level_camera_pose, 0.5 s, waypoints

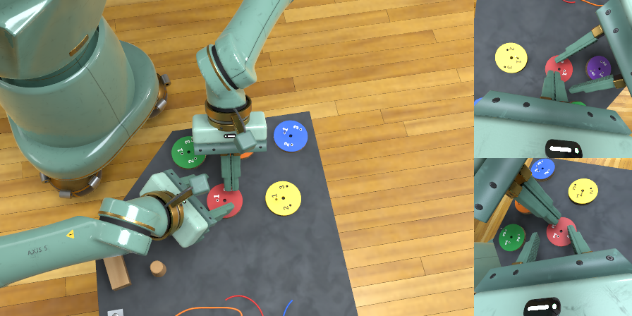R -33 826 254, 52 73 44, 65 -1 -76, 56. L -3 817 273, 3 83 -55, -100 -1 -6, 1. Camera 849, 1 93 36, 100 -1 0
R492706314552573544565499424056 L499704318503583445400499494001

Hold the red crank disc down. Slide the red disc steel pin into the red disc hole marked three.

R492707314552573544565500424056 L499707318503584445400499494000
